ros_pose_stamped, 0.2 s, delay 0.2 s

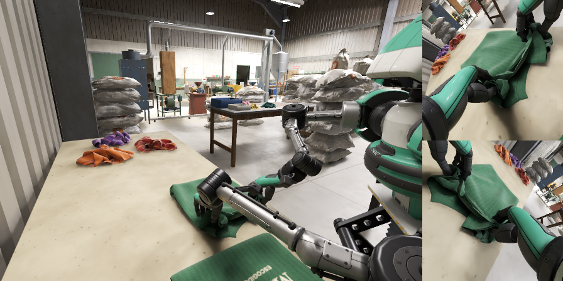R 432 39 847, 8 -3 -100, 93 -37 8, 3, tips 18 53 121, 21 72 125, 4 70 125, -13 66 121, -28 69 109. L 564 172 849, 3 -6 -100, -42 91 -6, 1, tips 17 -53 121, 21 -71 124, 4 -67 125, -12 -66 121, -28 -68 109. Base. Camera 411 680 1268, 29 -91 -29, -95 -31 1
right_pose: {position: {x: 0.4324, y: 0.0393, z: 0.8470}, orientation: {x: 0.826, y: 0.562, z: 0.024, w: 0.032}}
right_gripper: {position: 0.0030}
right_thumb: {thumb_x: 0.0176, thumb_y: 0.0531, thumb_z: 0.1209}
right_index: {index_x: 0.0214, index_y: 0.0718, index_z: 0.1247}
right_middle: {middle_x: 0.0037, middle_y: 0.0702, middle_z: 0.1248}
right_ring: {ring_x: -0.0130, ring_y: 0.0657, ring_z: 0.1212}
right_little: {little_x: -0.0280, little_y: 0.0695, little_z: 0.1092}
left_pose: {position: {x: 0.5636, y: 0.1719, z: 0.8495}, orientation: {x: -0.214, y: 0.976, z: -0.031, w: 0.007}}
left_gripper: {position: 0.0013}
left_thumb: {thumb_x: 0.0166, thumb_y: -0.0527, thumb_z: 0.1207}
left_index: {index_x: 0.0208, index_y: -0.0705, index_z: 0.1244}
left_middle: {middle_x: 0.0039, middle_y: -0.0673, middle_z: 0.1251}
left_ring: {ring_x: -0.0125, ring_y: -0.0659, ring_z: 0.1212}
left_little: {little_x: -0.0279, little_y: -0.0682, little_z: 0.1089}
base: {forward: 0.0000, left: 0.0000, turn_left: 0.000}

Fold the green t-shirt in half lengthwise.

right_pose: {position: {x: 0.4323, y: 0.0392, z: 0.8467}, orientation: {x: 0.826, y: 0.562, z: 0.023, w: 0.031}}
right_gripper: {position: 0.0000}
right_thumb: {thumb_x: 0.0205, thumb_y: 0.0790, thumb_z: 0.1041}
right_index: {index_x: 0.0207, index_y: 0.0536, index_z: 0.1199}
right_middle: {middle_x: 0.0046, middle_y: 0.0606, middle_z: 0.1222}
right_ring: {ring_x: -0.0129, ring_y: 0.0652, ring_z: 0.1211}
right_little: {little_x: -0.0279, little_y: 0.0695, little_z: 0.1092}
left_pose: {position: {x: 0.5641, y: 0.1716, z: 0.8485}, orientation: {x: -0.215, y: 0.976, z: -0.031, w: 0.007}}
left_gripper: {position: 0.0249}
left_thumb: {thumb_x: 0.0147, thumb_y: -0.0226, thumb_z: 0.1247}
left_index: {index_x: 0.0209, index_y: -0.0776, index_z: 0.1255}
left_middle: {middle_x: 0.0038, middle_y: -0.0784, middle_z: 0.1251}
left_ring: {ring_x: -0.0125, ring_y: -0.0783, ring_z: 0.1214}
left_little: {little_x: -0.0269, little_y: -0.0794, little_z: 0.1089}
